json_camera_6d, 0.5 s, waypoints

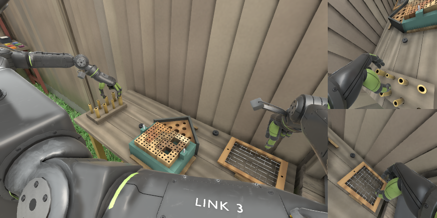R 352 104 536, -1 81 59, 47 -52 71, 24, tips 15 20 124, 15 74 126, 6 44 74, -10 40 66, -22 39 59. L -294 -73 886, -1 80 60, -99 7 -11, 60, tips 15 -9 124, 24 -84 125, 6 -84 125, -10 -40 66, -21 -39 60. Base. Camera 593, 1 -80 -60
{"right": {"position": [0.352, 0.104, 0.536], "rotation": [-0.881, -0.289, 0.375, 0.474, -0.517, 0.713], "gripper": 0.024, "thumb": [0.015, 0.020, 0.124], "index": [0.015, 0.074, 0.126], "middle": [0.006, 0.044, 0.074], "ring": [-0.010, 0.040, 0.066], "little": [-0.022, 0.039, 0.059]}, "left": {"position": [-0.294, -0.073, 0.886], "rotation": [0.131, 0.597, -0.792, -0.991, 0.074, -0.109], "gripper": 0.060, "thumb": [0.015, -0.009, 0.124], "index": [0.024, -0.084, 0.125], "middle": [0.006, -0.084, 0.125], "ring": [-0.010, -0.040, 0.066], "little": [-0.021, -0.039, 0.060]}, "base": [0.000, 0.000, 0.000]}

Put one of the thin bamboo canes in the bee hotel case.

{"right": {"position": [0.352, 0.104, 0.536], "rotation": [-0.881, -0.290, 0.375, 0.474, -0.517, 0.713], "gripper": 0.024, "thumb": [0.016, 0.019, 0.124], "index": [0.015, 0.074, 0.126], "middle": [0.006, 0.044, 0.074], "ring": [-0.010, 0.040, 0.066], "little": [-0.021, 0.039, 0.059]}, "left": {"position": [-0.295, -0.073, 0.886], "rotation": [0.131, 0.595, -0.793, -0.991, 0.071, -0.111], "gripper": 0.044, "thumb": [0.015, -0.017, 0.124], "index": [0.024, -0.074, 0.125], "middle": [0.006, -0.074, 0.125], "ring": [-0.010, -0.040, 0.066], "little": [-0.021, -0.039, 0.060]}, "base": [0.000, 0.000, 0.000]}
